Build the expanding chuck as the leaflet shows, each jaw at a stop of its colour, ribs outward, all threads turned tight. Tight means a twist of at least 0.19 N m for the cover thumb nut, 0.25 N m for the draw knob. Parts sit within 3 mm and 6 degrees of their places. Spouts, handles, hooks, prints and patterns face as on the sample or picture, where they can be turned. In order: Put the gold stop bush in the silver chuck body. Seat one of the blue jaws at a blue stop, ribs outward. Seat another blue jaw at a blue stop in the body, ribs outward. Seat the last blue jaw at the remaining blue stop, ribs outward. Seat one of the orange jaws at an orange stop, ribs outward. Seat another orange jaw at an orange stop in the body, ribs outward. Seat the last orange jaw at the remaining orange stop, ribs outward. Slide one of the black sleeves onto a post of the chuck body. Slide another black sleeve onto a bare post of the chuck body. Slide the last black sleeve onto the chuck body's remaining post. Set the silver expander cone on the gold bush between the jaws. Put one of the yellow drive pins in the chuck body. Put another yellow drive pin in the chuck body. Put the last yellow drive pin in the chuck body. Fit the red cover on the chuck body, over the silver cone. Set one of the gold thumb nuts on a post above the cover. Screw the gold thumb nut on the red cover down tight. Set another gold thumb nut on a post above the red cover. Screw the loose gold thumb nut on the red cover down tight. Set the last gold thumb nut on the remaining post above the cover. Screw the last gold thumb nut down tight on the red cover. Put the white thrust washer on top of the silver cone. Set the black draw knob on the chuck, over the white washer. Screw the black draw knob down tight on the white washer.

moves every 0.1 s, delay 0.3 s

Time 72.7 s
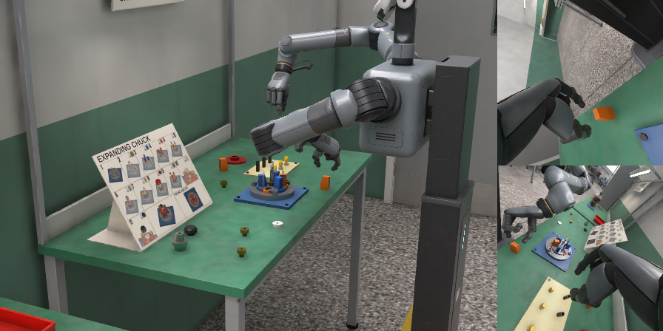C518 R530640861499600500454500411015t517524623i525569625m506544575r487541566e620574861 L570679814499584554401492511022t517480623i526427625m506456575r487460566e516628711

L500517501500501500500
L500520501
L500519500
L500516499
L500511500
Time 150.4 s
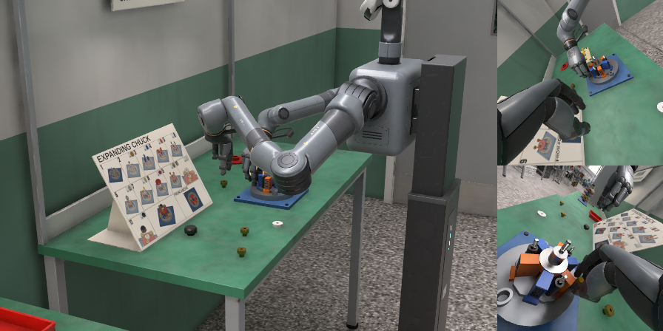C518 R506688804494599491444489418014t517532624i525563625m506563625r486543556e601624860 L482660744500600500487500401026t516475624i525432625m506432625r487460567e528633651

Rr500499505
R500494500r500499505
R500484500e500491504
R502473503e502484507
R504465507
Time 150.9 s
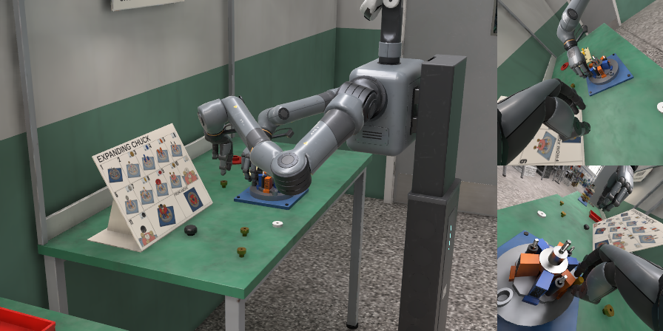C518 R506687804494599490444489418016t517531624i525563625m506563625r487541564e601624860 L482660744500600500487500401026t516475624i525432625m506432625r487460567e528633651

R509469520501496500500t500496500i500504500m500504500
R515483538502490499500
R520495552502484498500
R523501558502480498500
R524504560503480499500
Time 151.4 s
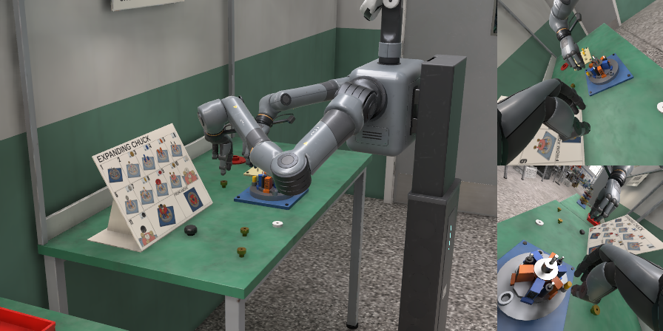C518 R509673811494600492448490415019t517529624i525565625m506565625r487540567e606615865 L482660744500600500487500401026t516475624i525432625m506432625r487460567e528633651

R525505559503481499500e504495502
R525505559503480499500e499493502
R524505558504477499500
R522507554504480499500
R519509547502488499500
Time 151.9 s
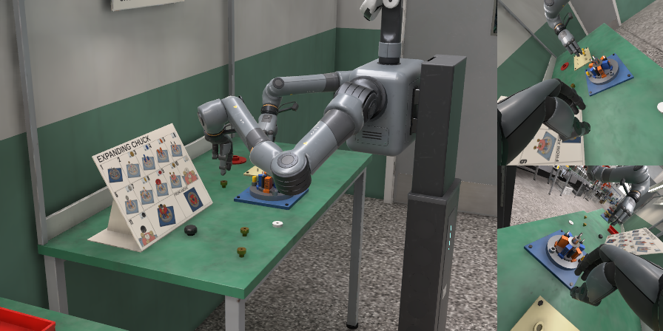C518 R521674842498600496479496402023t517527624i525567625m506567625r487540567e610612866 L482660744500600500487500401026t516475624i525432625m506432625r487460567e528633651

R514513533501494499500
R507517515
R502516503
hold
hold
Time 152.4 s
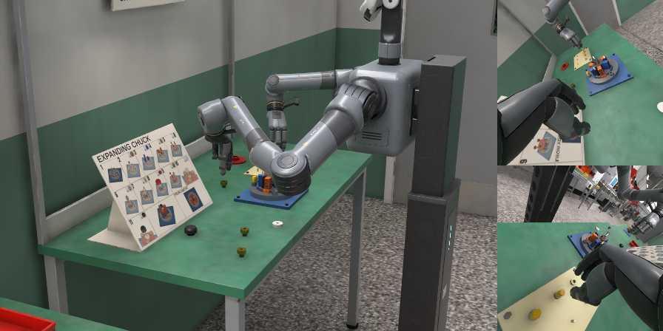C518 R531679866499600499504499400023t517527624i525567625m506567625r487540567e608613866 L482660744500600500487500401026t516475624i525432625m506432625r487460567e528634651

R500500500
hold
hold
R500508501
R501517502
R501521501
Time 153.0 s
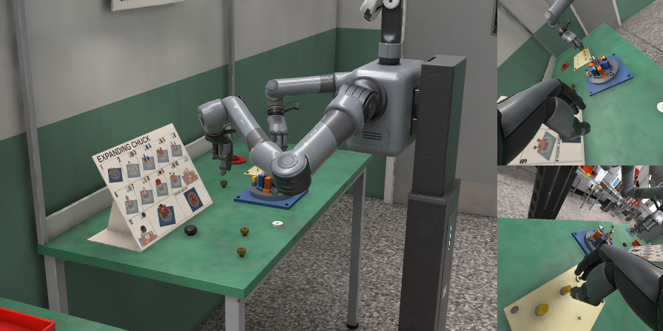C518 R531682866500600500504500400023t517527624i525567625m506567625r487540567e608614865 L482660744500600500487500401026t516475624i525432625m506432625r487460567e528634651

R500520501
R500516500e495502498
R500511500e496500499
Re499501499
hold
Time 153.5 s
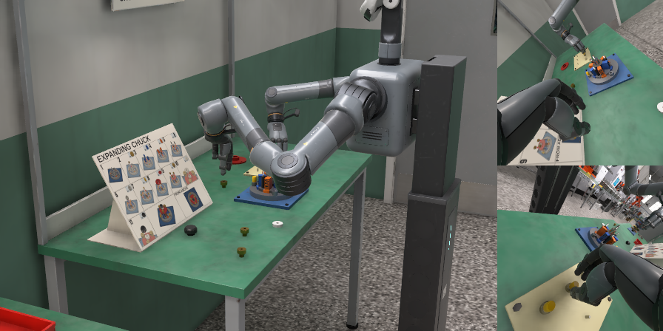C518 R531691866500600500504500400023t517527624i525567625m506567625r487540567e605618864 L482660744500600500487500401026t516475624i525432625m506432625r487460567e528633651

R500500500
hold
Rt500506500i500495500m500495500
hold
Rt500506500i500495500m500495500
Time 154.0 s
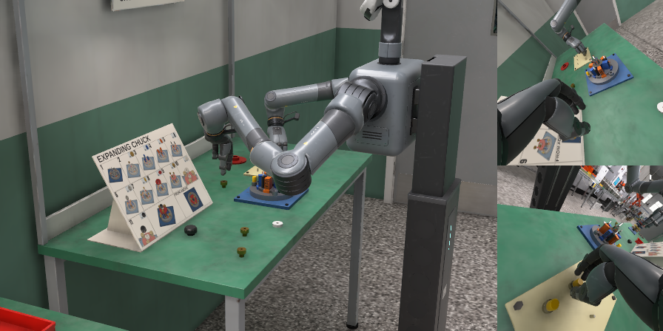C518 R531693866500600500504500400023t517527624i525567625m506567625r487540567e605618864 L482660744500600500487500401026t516475624i525432625m506432625r487460567e528633651

Rt500505500i500495500m500495500
Rt500505500i500495500m500495500
Rt500505500i500495500m500495500
Rt500500499i500499500m500497500
Rt501507498i500497499m500498499r500500499
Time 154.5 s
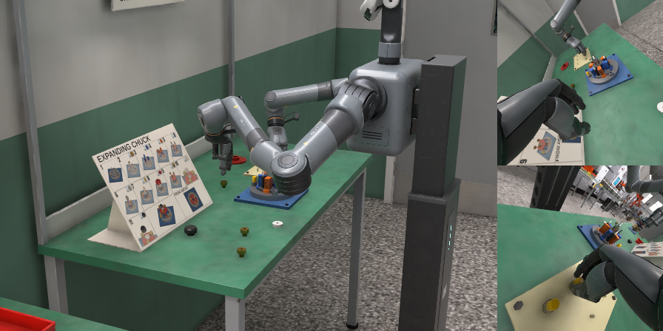C518 R531693866500600500504500400010t517534624i525560625m506560625r487540567e605618864 L482660744500600500487500401026t516475624i525432625m506432625r487460567e528633651

Rt502514495i500494497m500496497r500500497
Rt502518494i499492497m500494496
R501497500r500500497
R501491499m500493497r500500497
R500485499t502515495r500500497
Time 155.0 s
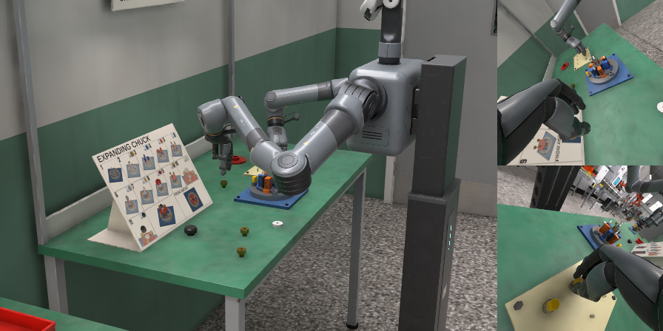C518 R531693866500600500504500400006t517536623i525558625m506557624r487540565e605618864 L482660744500600500487500401026t516475624i525432625m506432625r487460567e528633651

R500481500i499492497r500500497
R500483501
Rr500501497
hold
hold
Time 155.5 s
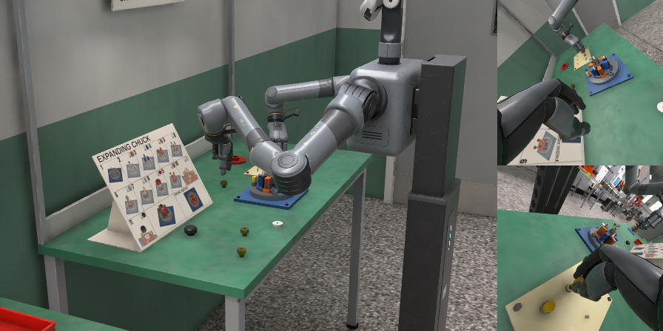C518 R531687866499600500504500400005t517536623i525558625m506557624r487540560e607615865 L482660744500600500487500401026t516475624i525432625m506432625r487460567e528633651

Rr500501498
R500499498
R501494492
R501489484500499500500
R501488472499493500500
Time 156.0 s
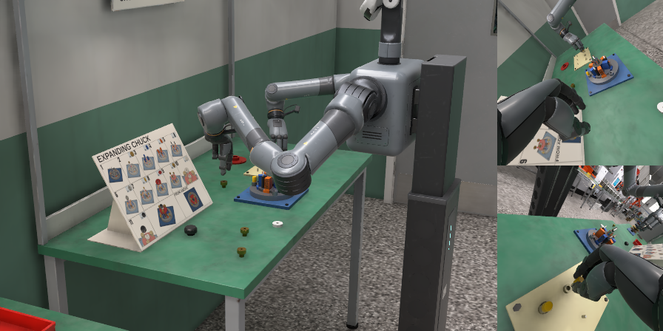C518 R531686866500600500504500400005t517536623i525558624m506557624r487542557e607615865 L482660744500600500487500401026t516475624i525432625m506432625r487460567e528633651

R502490460497485500500
R502491450496479499500
R502491443495475499500e484503496
R502492440495473499500e479504494
R502494439496474498500e476508491
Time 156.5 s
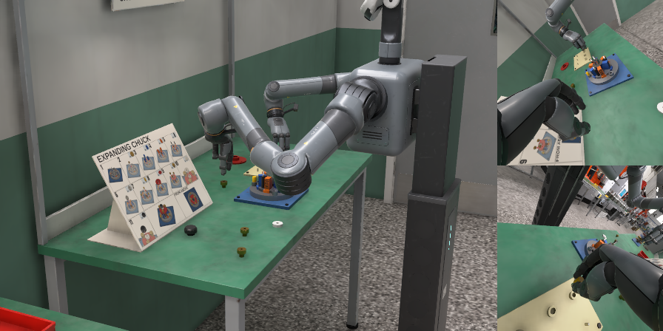C518 R532680849500600497523497403005t517536623i525558624m506557624r486542556e607615865 L482660744500600500487500401026t516475624i525432625m506432625r487460567e528633651

R502495443496473498500e471509488
R502496448496474497500e469508486
R502500455497483498500e476508487
R501504464498493499500
R501510480
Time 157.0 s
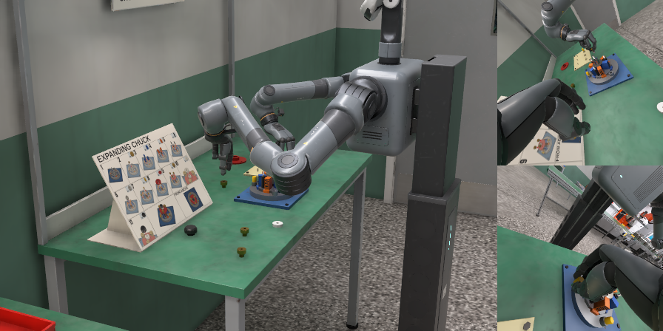C518 R533677817507599491567489427005t517536623i525558624m506557624r486542556e594618860 L482660744500600500487500401026t516475624i525432625m506432625r487460567e528633651

R501514493
R501510500
hold
hold
hold
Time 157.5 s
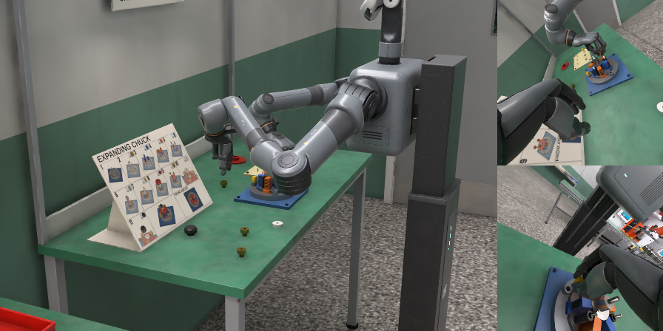C518 R534682807509599490571487431005t517536623i525558624m506557624r486542556e590622856 L482660744500600500487500401026t516475624i525432625m506432625r487460567e528633651

R500500500
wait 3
R500504500
R500507500501500500500
R500508500
R500507501
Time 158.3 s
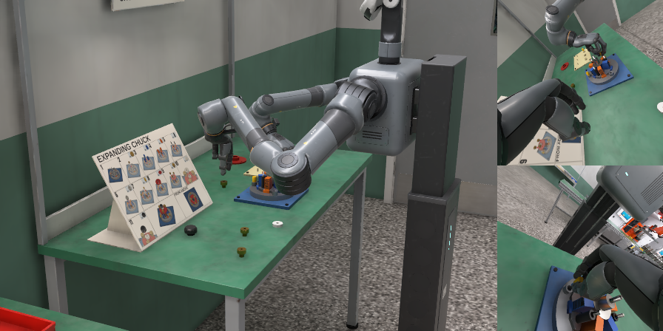C518 R534682807508599490571487431005t517536623i525558624m506557624r486542556e590623856 L482660744500600500487500401026t516475624i525432625m506432625r487460567e528633651

R500506500
R500506500
R500507500
R500507500
hold
